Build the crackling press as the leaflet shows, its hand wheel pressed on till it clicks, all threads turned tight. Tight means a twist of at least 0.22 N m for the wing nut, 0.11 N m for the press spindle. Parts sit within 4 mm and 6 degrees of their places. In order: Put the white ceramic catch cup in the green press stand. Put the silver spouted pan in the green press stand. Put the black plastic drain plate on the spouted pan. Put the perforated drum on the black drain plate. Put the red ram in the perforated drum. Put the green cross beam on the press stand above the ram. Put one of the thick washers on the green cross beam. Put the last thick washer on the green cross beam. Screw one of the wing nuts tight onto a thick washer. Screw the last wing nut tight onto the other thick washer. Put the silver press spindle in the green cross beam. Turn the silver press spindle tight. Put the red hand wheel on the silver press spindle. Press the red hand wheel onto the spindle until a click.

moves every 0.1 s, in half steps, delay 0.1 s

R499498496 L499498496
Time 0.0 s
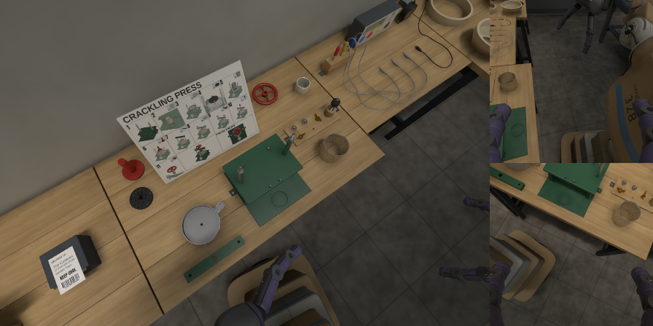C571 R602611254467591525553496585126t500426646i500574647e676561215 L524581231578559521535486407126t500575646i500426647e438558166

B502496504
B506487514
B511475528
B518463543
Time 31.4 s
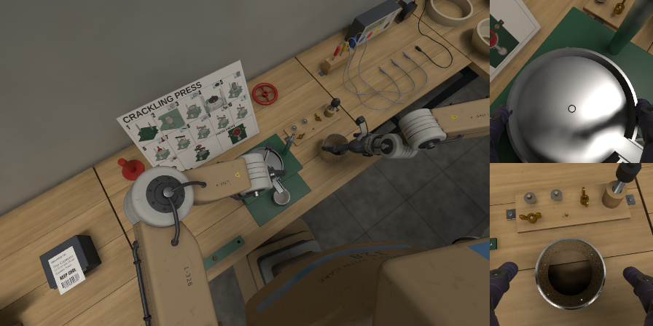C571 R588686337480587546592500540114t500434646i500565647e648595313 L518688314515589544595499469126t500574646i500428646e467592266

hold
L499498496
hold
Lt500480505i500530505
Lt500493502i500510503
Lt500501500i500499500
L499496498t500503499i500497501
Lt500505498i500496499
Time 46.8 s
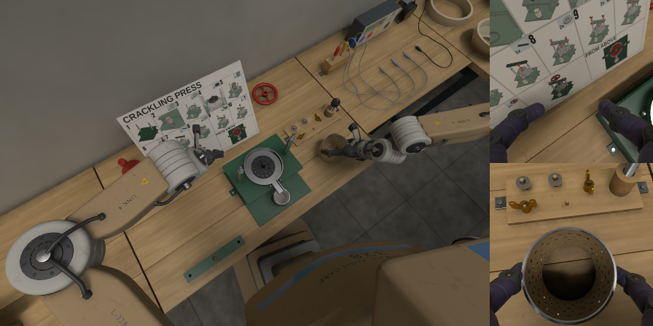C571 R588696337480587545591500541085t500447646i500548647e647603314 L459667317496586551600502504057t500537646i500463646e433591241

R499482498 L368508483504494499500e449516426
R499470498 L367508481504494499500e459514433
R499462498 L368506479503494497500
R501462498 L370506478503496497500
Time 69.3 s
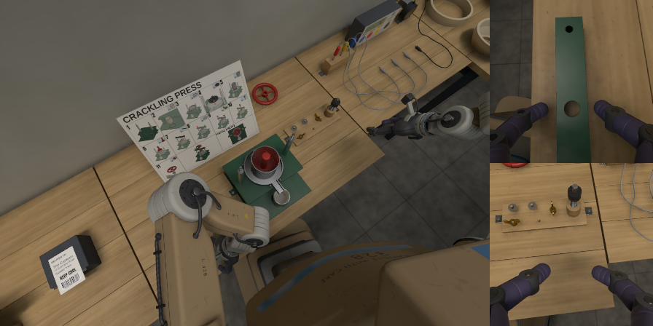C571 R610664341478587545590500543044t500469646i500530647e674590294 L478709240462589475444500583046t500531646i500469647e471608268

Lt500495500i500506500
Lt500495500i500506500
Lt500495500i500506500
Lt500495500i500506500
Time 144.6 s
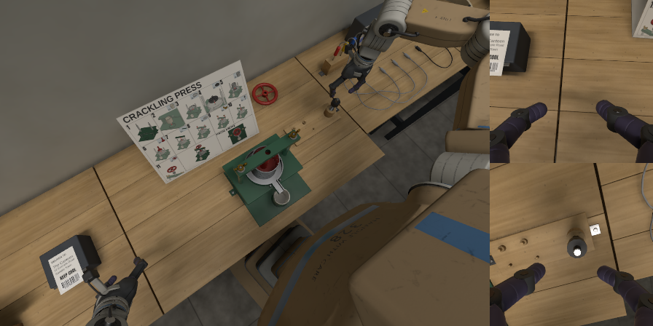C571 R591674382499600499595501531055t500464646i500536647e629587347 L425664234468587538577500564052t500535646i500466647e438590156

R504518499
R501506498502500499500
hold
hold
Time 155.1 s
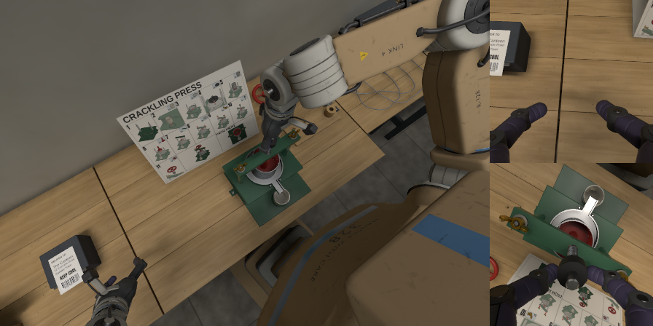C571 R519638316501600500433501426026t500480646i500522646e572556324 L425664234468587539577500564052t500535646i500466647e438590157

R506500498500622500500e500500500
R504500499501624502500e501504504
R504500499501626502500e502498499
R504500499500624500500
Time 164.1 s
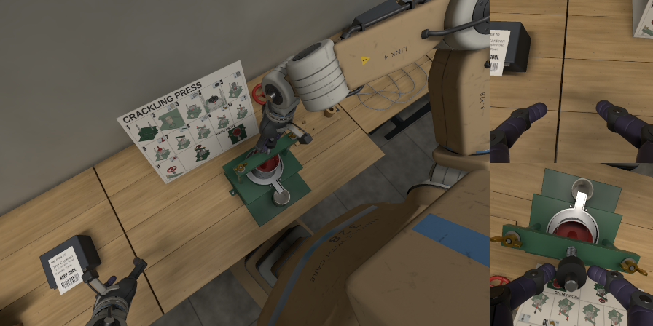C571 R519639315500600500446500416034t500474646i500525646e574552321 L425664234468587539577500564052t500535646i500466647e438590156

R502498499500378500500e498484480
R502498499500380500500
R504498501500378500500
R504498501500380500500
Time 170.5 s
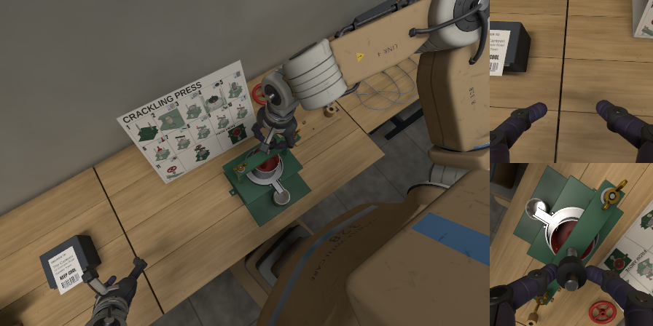C571 R519641315500600500409500542026t500479646i500521646e572559327 L425664234468587539577500564052t500535646i500466647e438590156

R504496499500440500500t500498500i500502500e501488489
R504496499500402500500t500497500i500503500
R504496499500382500500
R504498499500378500500
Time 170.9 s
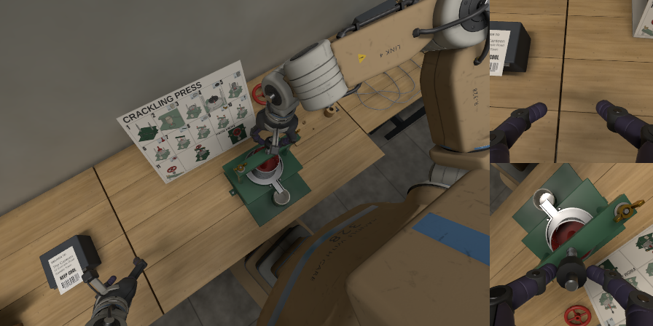C571 R519640315500600500400500496032t500476646i500524647e572556324 L425664234468587539577500564052t500535646i500466647e438590156

R504500501500378500500t500499500e501482483
R504498501500376500500i500501500
R502496501500378500500t500499500
R502498499500378500500e500486479
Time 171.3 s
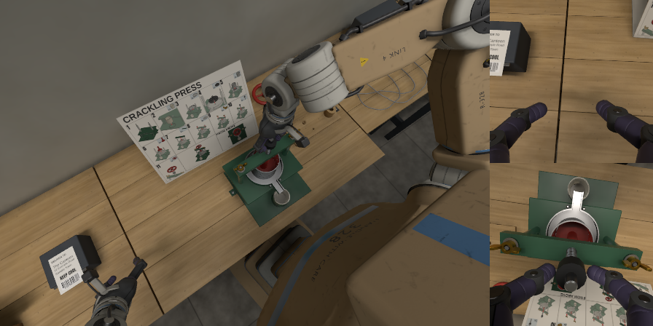C571 R519640315500600500446500416034t500474646i500525647e573552321 L425664234468587538577500564052t500535646i500466647e438590157

R502498499498376501500
R504498499500376500500
R504496499500378500500e500484479
R504498501500378500500e498490486
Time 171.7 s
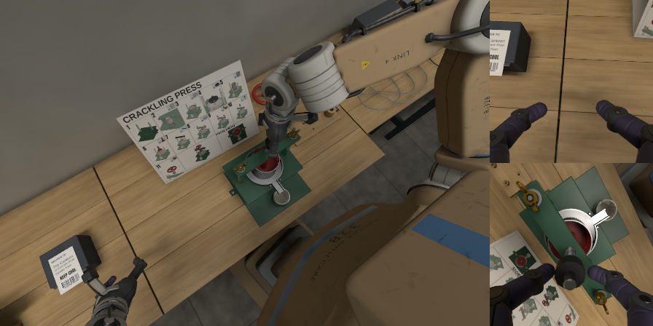C571 R519641315500600500520500402035t500474646i500525647e574549317 L425664234468587539577500564052t500535646i500466647e438590156

R504498501500378500500
R504498501500380500500e496502501
R504498499500378500500
R502498499498378501500e497504503
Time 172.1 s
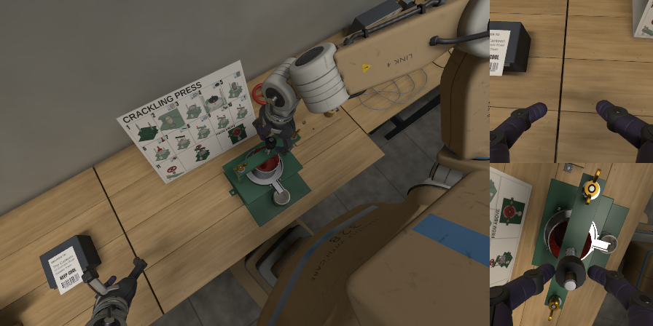C571 R519640315500600500587500451035t500474646i500525647e574548316 L425664234468587539577500564052t500535646i500466647e438590157

R504498499500378500500e497506503
R504498499500380500500
R504498501500380500500e496502501
R502496499500376500500
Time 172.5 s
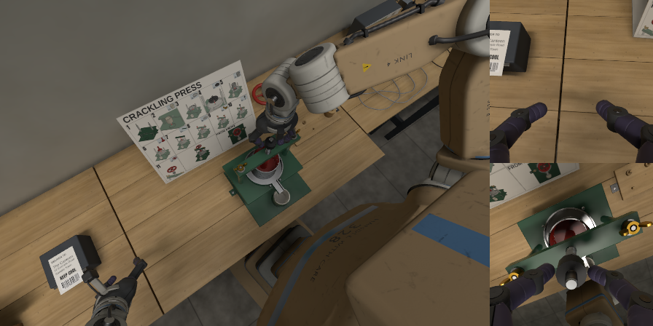C571 R519641315501600500594499534035t500474646i500525647e574548316 L425664234468587539577500564052t500535646i500466647e438590156

R502498499498378501500e496502501
R504498499500378500500e498502499
R504498501500380500500e499504502
R504498499500378500500
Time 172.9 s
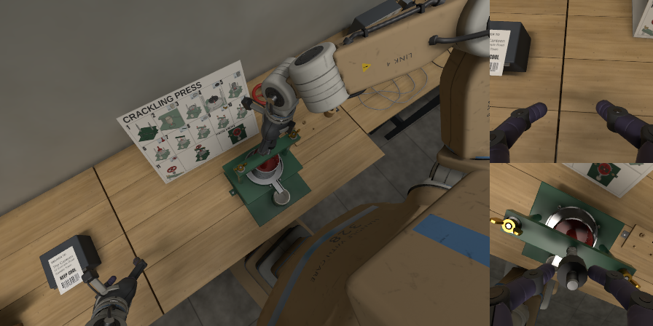C571 R519640315500600500534500594035t500474646i500525647e574548316 L425664234468587539577500564052t500535646i500466647e438590157

R504498499498380501500
R504498499500384500500
R502496501500426500500
R502498501500468500500
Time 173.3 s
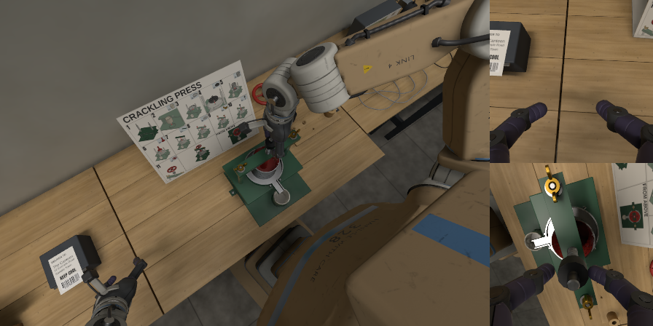C571 R519640315500600500453500588035t500474646i500525647e574546313 L425664234468587539577500564052t500535646i500466647e438590156

hold
hold
hold
hold
R504496499500504500500t500505500i500495500
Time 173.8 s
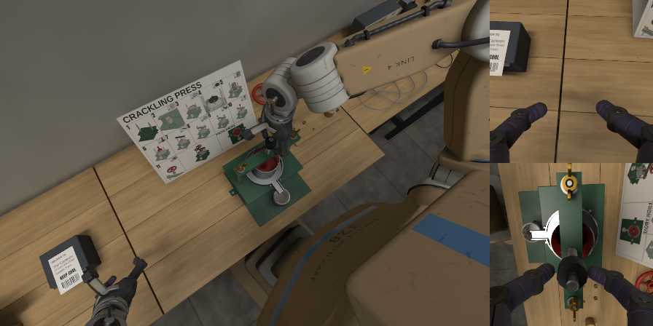C571 R519641315500600500451500587035t500474646i500525647e574546313 L425664234468587539577500564052t500535646i500466647e438590157

R504496499500510500500
R504498501500518500500t500505500i500495500
R504498501500528500500t500501500i500498499
R504498499501548502500t500506498i500490497
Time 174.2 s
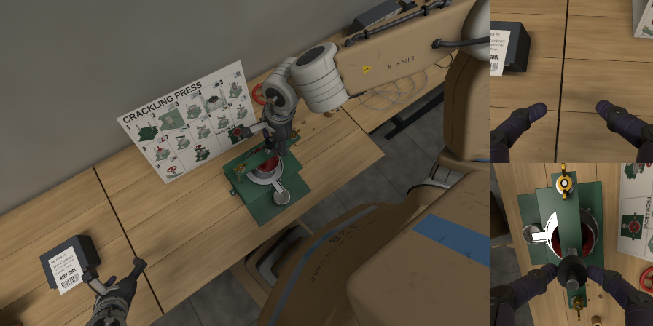C571 R519640315501600500462500592029t500478646i500523647e574547314 L425664234468587539577500564052t500535646i500466647e438590157

R502500499501570502500t500512495i500482493
R502500499500594500500t500516494i500476491
R504498499500612500500
R504498499500620500500
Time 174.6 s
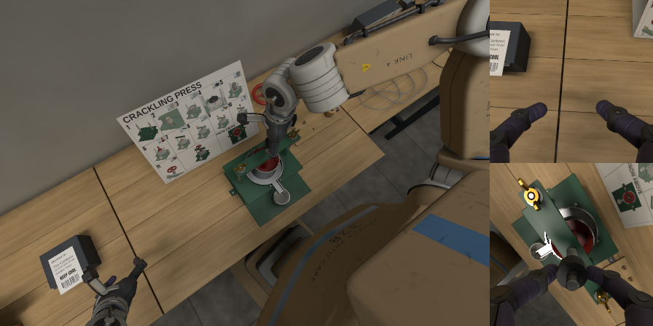C571 R519641315500600500523500597026t500479646i500522646e574549317 L425664234468587539577500563052t500535646i500466647e438590157

R504498499500622500500e494514516
R504498499500626500500
R504498499500624500500
R504498499500622500500
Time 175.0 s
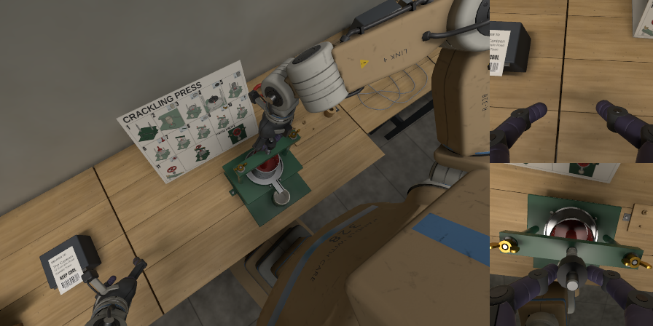C571 R519641315500600500589500545026t500479646i500522646e573552321 L425664234468587539577500564052t500535646i500466647e438590156

R504498499502624499500
R506498498502624499500
R506498498500626500500e493516512
R506498498500626500500
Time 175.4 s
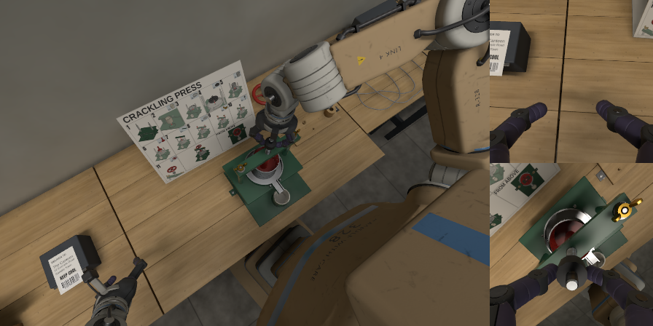C571 R519641315500600500592500460026t500479646i500521646e572556325 L425664234468587539577500564052t500535646i500466647e438590156

R504498499500624500500e493514506
R504498499500624500500e496506501
R504498499500624500500
R503498497500622500500e495500497
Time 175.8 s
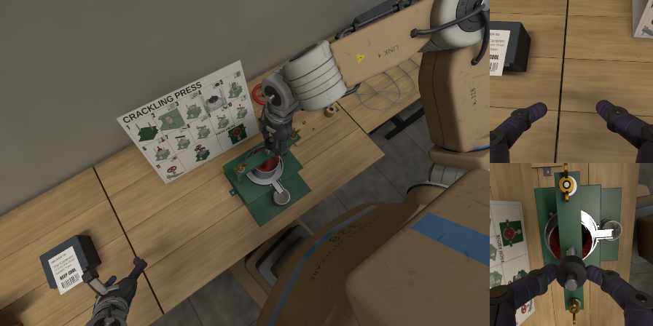C571 R519641315500600500529500404026t500479646i500521646e572558326 L425664234468587539577500563052t500535646i500466647e438590156

R503498497500624500500
R503498497500624500500e497498497
R504498499500622500500
R503498497500624500500e499498496
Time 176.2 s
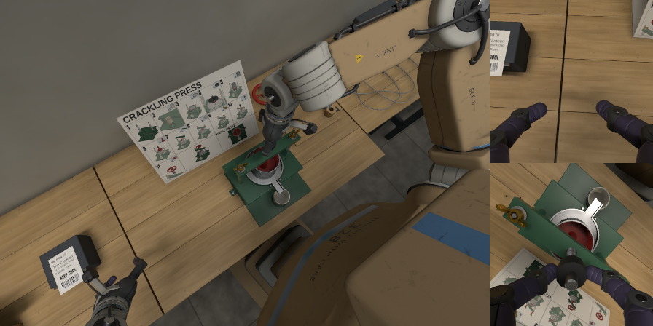C571 R519642315500600500436501423026t500479646i500521646e571558326 L425664234468587539577500564052t500535646i500466647e438590156

R503498497500624500500
R503498497501626502500e499498498
R504498499501622502500e500500500
R504498499501624502500
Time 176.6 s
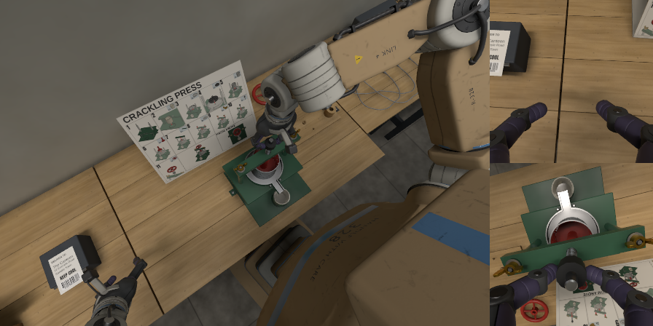C571 R519642315500600501401500489026t500479646i500521646e572558326 L425664234468587539577500564052t500535646i500466647e438590156

R504498499498616501500e498504501
R504498499498574501500
R504498499500532500500
hold
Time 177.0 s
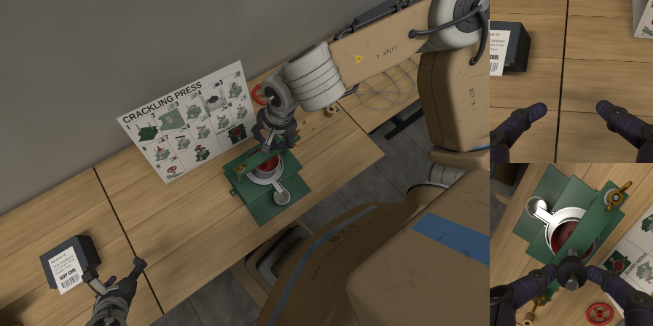C571 R519642315500600500410500543026t500479646i500521646e572558326 L425664234468587539577500564052t500535646i500466647e438590156

hold
R504498499500492500500t500512496i500483494
R504498499500478500500t500504499i500494499
R504496499500440500500t500499500i500501500
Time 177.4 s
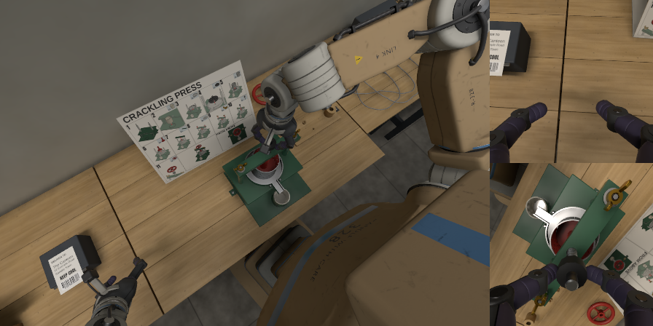C571 R519642315501600500407500537026t500479646i500522647e572558326 L425664234468587539577500564052t500535646i500466647e438590156

R504498499498402501500t500497500i500503500e502484487
R504498499498382501500t500496500i500503500
R504498499500378500500
R504498499500376500500
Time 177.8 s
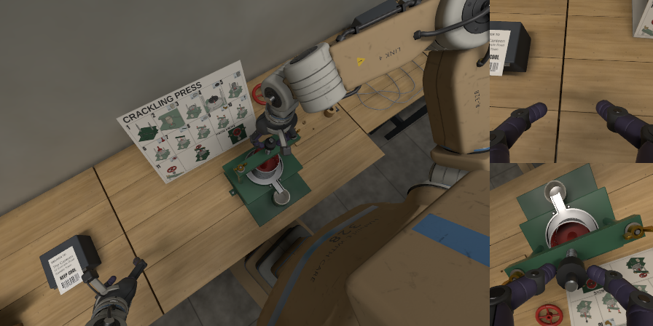C571 R519642315501600500411501454034t500474646i500525647e572555323 L425664234468587539577500564052t500535646i500466647e438590156

R502498501501376502500e501484481
R502498501500378500500
R504498499500378500500
R504496499498378501500
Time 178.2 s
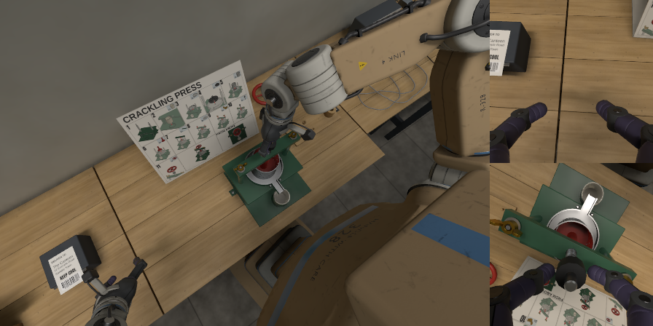C571 R519642315500600500467500406034t500474646i500525647e573552320 L425664234468587539577500564052t500535646i500466647e438590156

R504498501498376501500e500482479
R504498501500378500500
R504498499500380500500e497494489
R502498499501380502500e497506503
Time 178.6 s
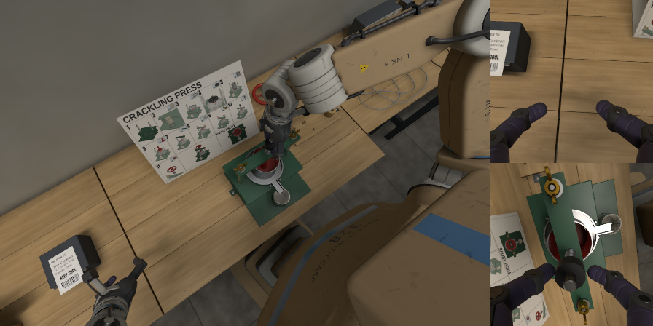C571 R519642315501600500551500414035t500474646i500525647e573549316 L425664234468587539577500564052t500535646i500466647e438590157

R502498501500378500500
R502496501500376500500e496502499
R504496499500376500500
R504498499498380501500e497504503
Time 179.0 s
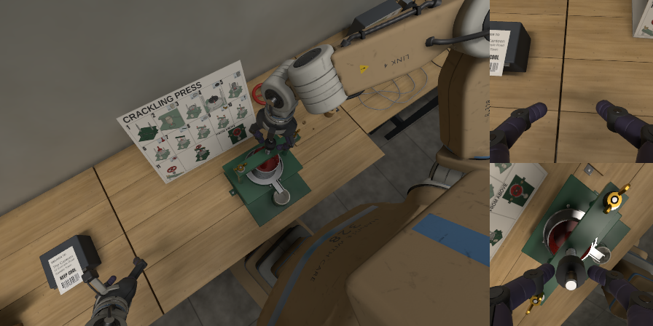C571 R519642315501600500598499483035t500474646i500525647e573549316 L425664234468587539577500564052t500535646i500466647e438590156

R504498499500378500500
R502498501500376500500e497504503
R504498499501376502500e497504505
R504498499498376501500
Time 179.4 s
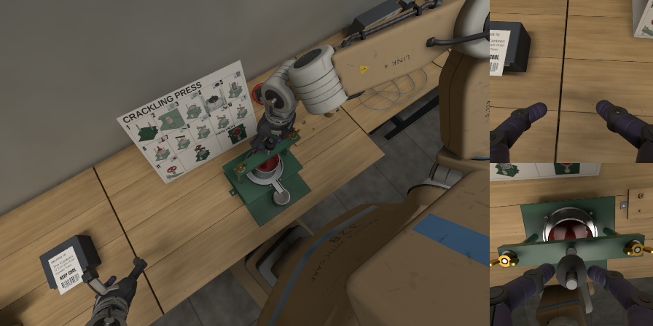C571 R519642315500600500577500564035t500474646i500525647e573549317 L425664234468587539577500564052t500535646i500466647e438590157

R504498499500378500500e496502501
R502498501500376500500
R502498501500378500500e497506503
R502496499500378500500
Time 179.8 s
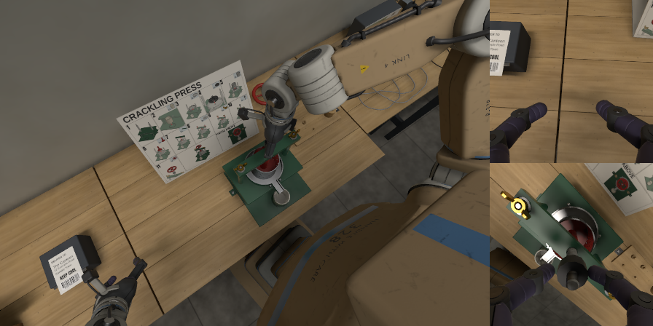C571 R519642315500600500502500600035t500474646i500525647e573549316 L425664234468587539577500564052t500535646i500466647e438590157

R504498499500386500500
R504498499500424500500
R504498501500468500500
hold
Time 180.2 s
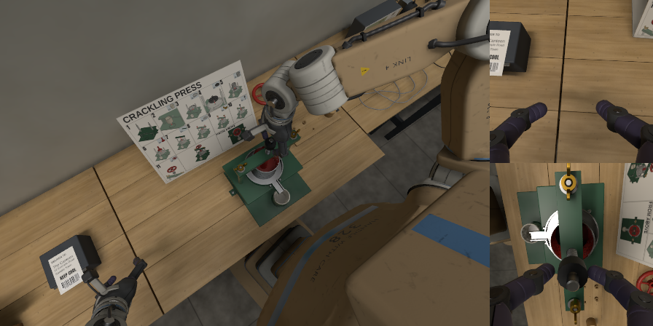C571 R519642315500600501450500586035t500474646i500525647e573548315 L425664234468587539577500564052t500535646i500466647e438590156

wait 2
R504498499
hold
R504500499
hold
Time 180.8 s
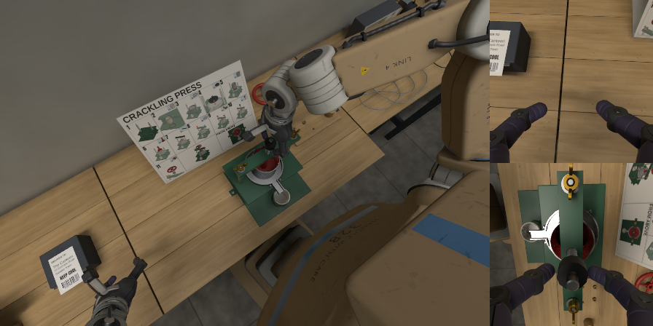C571 R519642315500600500450500586035t500474646i500525647e573548315 L425664234468587539577500564052t500535646i500466647e438590157

hold
hold
R504498499498504501500t500505500i500494500
R504498499498510501500
R502498501500518500500t500505500i500498500
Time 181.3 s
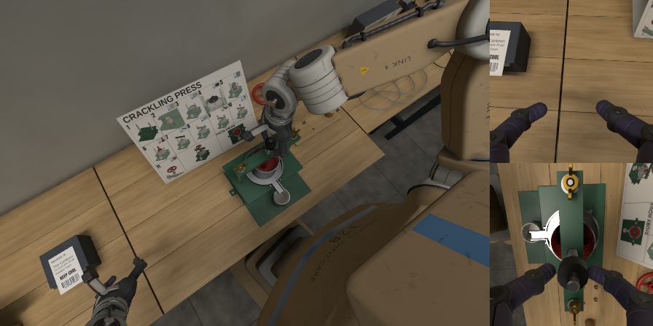C571 R519642315500600500452500588030t500477646i500524647e574548315 L425664234468587539577500564052t500535646i500466647e438590156

R504498499500528500500i500500499
R504498499500548500500t500506498i500490497
R504498499500570500500t500511496i500480493
R502498501500594500500t500515494i500474490
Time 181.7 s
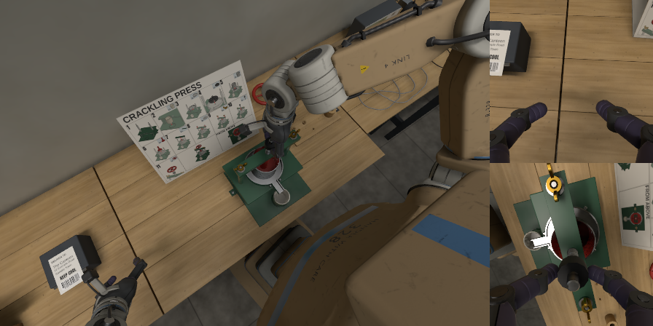C571 R519642315500600500490500600026t500479646i500523647e573549317 L425664234468587539577500564052t500535646i500466647e438590156

R502498499501612502500
R504498499502622501500t500515494
R504498499502622499500
R504498499500624500500
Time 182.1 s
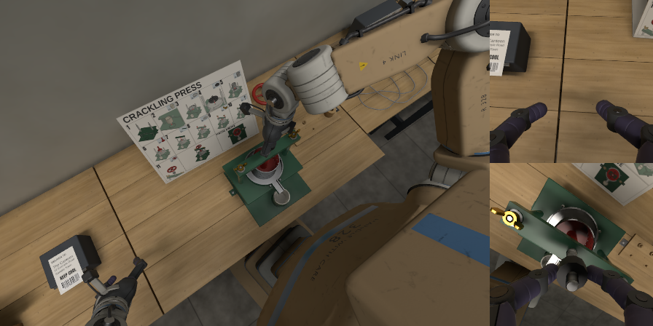C571 R519642315500600500560500580026t500479646i500522647e573553321 L425664234468587539577500564052t500535646i500466647e438590156

R504498499500628500500e494516514
R504498499500622500500
R506498498500624500500
R506498498500626500500
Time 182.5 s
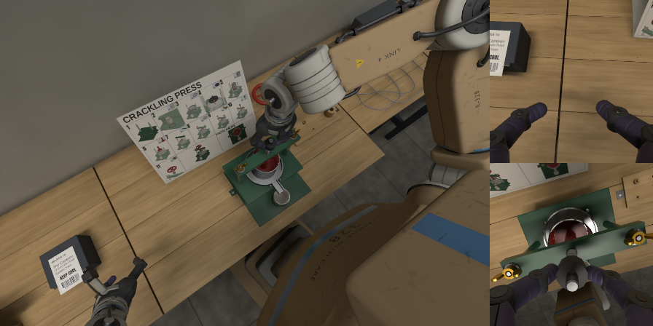C571 R519643315500600500600500493026t500479646i500521647e572556325 L425664234468587539577500564052t500535646i500466647e438590156

R504498499500626500500
R504498499500624500500e492514507
R504498499500624500500e496502499
R506498498500626500500
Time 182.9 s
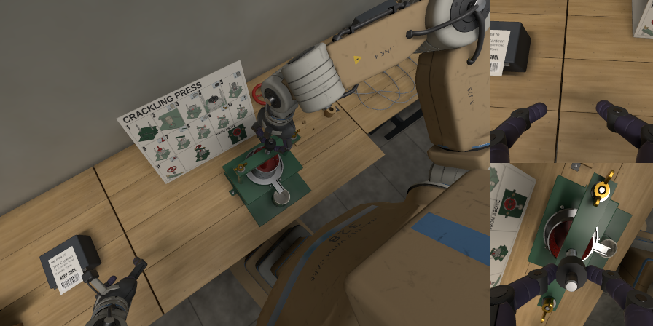C571 R519643315500600500567500426026t500479646i500521647e572559327 L425664234468587539577500563052t500535646i500466647e438590156

R506498498500626500500e497498497
R504498499500624500500
R503498497500626500500e496498495
R504498499500624500500
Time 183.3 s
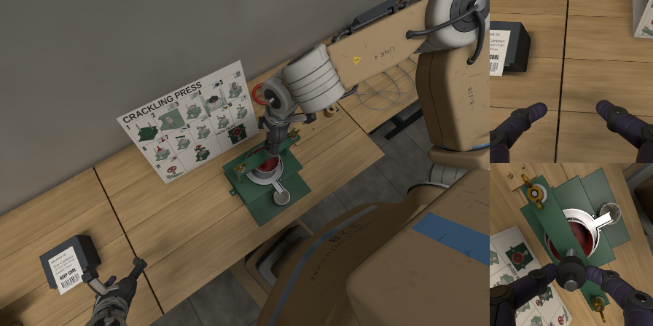C571 R519643315500600500485500401026t500478646i500521646e571559327 L425664234468587539577500564052t500535646i500466647e438590156

R504498499500624500500e497498497
R504498499500624500500
R503498497500626500500e499500498
R503498497499626502500e500502500
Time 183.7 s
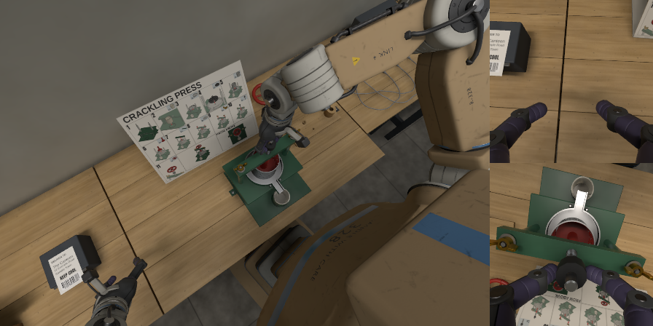C571 R519643315501600500415501448026t500479646i500521646e571559327 L425664234468587538577500564052t500535646i500466647e438590156

R503498497501626502500e499498498
R504498499500624500500e496502499
R503498497500616500500
R503498497500576500500
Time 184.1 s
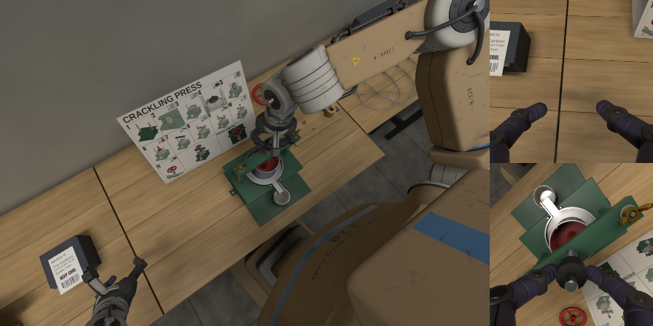C571 R519643315501600500405500531026t500479646i500521646e571560327 L425664234468587539577500564052t500535646i500466647e438590156

R504496499499532502500
hold
R503496497500500500500
hold
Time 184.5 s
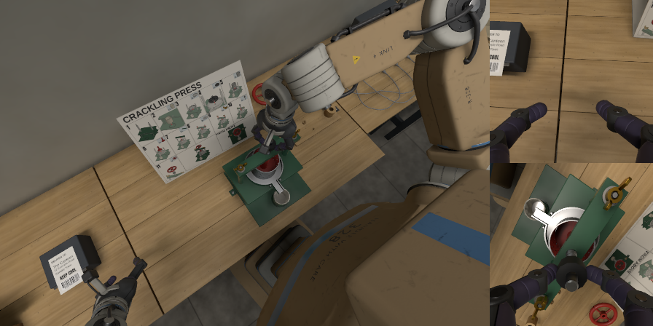C571 R519643315500600500410500544026t500479646i500521646e571560328 L425664234468587539577500564052t500535646i500466647e438590156

hold
R504496499500492500500t500512496i500483494
R504496499498478501500t500504499i500494499
R503496497498440501500t500499500i500501500e502490491
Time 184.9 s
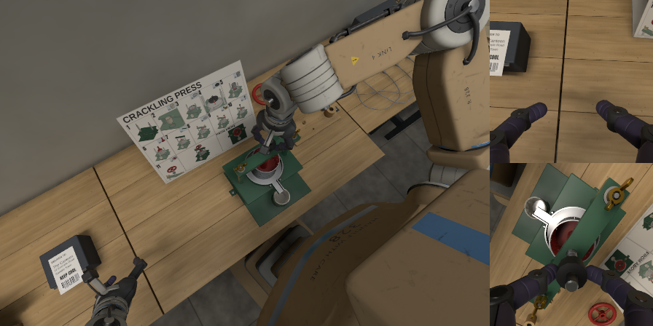C571 R519643315500600500406501535027t500478646i500522647e571560328 L425664234468587539577500564052t500535646i500466647e438590156

R504496499500402500500t500497500i500503500
R504498499501380502500t500496500i500503500
R504498499500378500500e502484485
R504498501500376500500t500499500
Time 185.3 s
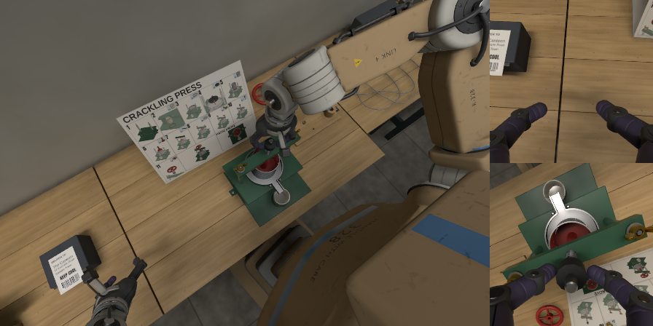C571 R519643315500600500406500465034t500475646i500525647e572557325 L425664234468587539577500564052t500535646i500466647e438590156

R502498501500376500500
R502498501498378501500t500499500e499482482
R502498499500376500500
R504498499500376500500
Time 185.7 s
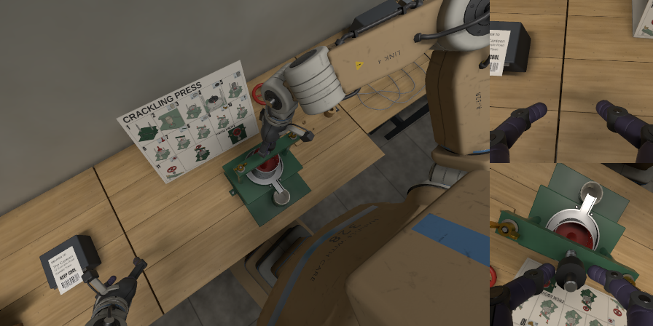C571 R519643315500600500466500406035t500474646i500525647e572553321 L425664234468587539577500564052t500535646i500466647e438590157

R504498499500376500500
R504498501500378500500e500484479
R504498501500376500500
R504496499500380500500e499494490
